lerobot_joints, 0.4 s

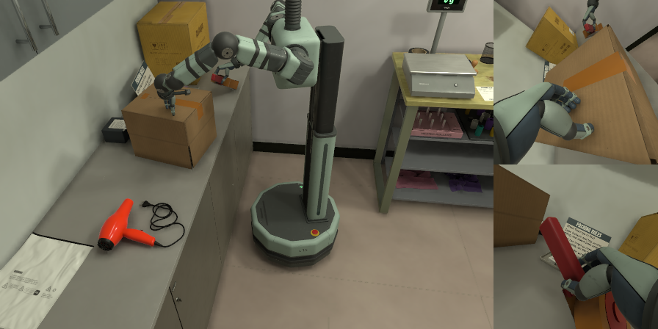R joints 78 102 45 121 -26 4 -83, 371 -370 931, 39 41 -82, 92 -21 33, 15, tips 15 25 104, 17 55 105, 1 50 105, -11 47 102. L joints 122 11 7 72 -36 -43 -62, 573 115 1066, 0 0 -100, -14 99 0, 41, tips 12 -13 104, 17 -66 105, 3 -66 105, -10 -66 102. Torso joints 824. Base. Camera 350 1501 1895, -4 -76 -64, -99 9 -4
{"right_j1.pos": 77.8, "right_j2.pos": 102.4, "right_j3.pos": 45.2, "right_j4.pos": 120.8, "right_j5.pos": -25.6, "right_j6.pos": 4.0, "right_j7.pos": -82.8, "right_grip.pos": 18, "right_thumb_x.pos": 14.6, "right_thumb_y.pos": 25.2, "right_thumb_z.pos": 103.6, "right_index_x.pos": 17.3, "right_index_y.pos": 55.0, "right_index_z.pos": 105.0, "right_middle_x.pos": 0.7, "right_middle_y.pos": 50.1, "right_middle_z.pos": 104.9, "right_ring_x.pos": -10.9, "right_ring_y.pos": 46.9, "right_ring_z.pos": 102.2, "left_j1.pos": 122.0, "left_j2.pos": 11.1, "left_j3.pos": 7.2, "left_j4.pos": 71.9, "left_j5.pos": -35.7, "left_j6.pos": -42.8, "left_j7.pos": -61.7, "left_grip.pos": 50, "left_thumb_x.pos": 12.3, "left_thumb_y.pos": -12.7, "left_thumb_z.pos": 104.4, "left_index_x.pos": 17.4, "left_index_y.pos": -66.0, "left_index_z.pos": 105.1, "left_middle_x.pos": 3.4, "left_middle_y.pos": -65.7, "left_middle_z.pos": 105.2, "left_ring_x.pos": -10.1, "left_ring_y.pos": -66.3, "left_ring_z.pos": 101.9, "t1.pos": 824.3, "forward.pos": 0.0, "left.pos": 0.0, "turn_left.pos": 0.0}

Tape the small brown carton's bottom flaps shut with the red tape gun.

{"right_j1.pos": 79.6, "right_j2.pos": 104.3, "right_j3.pos": 34.4, "right_j4.pos": 117.0, "right_j5.pos": -44.8, "right_j6.pos": -13.5, "right_j7.pos": -76.6, "right_grip.pos": 0, "right_thumb_x.pos": 15.3, "right_thumb_y.pos": 69.1, "right_thumb_z.pos": 74.6, "right_index_x.pos": 16.2, "right_index_y.pos": 24.8, "right_index_z.pos": 89.6, "right_middle_x.pos": 4.5, "right_middle_y.pos": 31.8, "right_middle_z.pos": 94.8, "right_ring_x.pos": -10.0, "right_ring_y.pos": 41.3, "right_ring_z.pos": 99.7, "left_j1.pos": 120.9, "left_j2.pos": 11.2, "left_j3.pos": 7.1, "left_j4.pos": 71.6, "left_j5.pos": -35.4, "left_j6.pos": -42.6, "left_j7.pos": -61.8, "left_grip.pos": 46, "left_thumb_x.pos": 14.8, "left_thumb_y.pos": -16.0, "left_thumb_z.pos": 104.4, "left_index_x.pos": 17.3, "left_index_y.pos": -65.0, "left_index_z.pos": 106.1, "left_middle_x.pos": 2.8, "left_middle_y.pos": -65.9, "left_middle_z.pos": 106.2, "left_ring_x.pos": -10.2, "left_ring_y.pos": -66.7, "left_ring_z.pos": 101.9, "t1.pos": 823.8, "forward.pos": 0.0, "left.pos": 0.1, "turn_left.pos": 0.0}
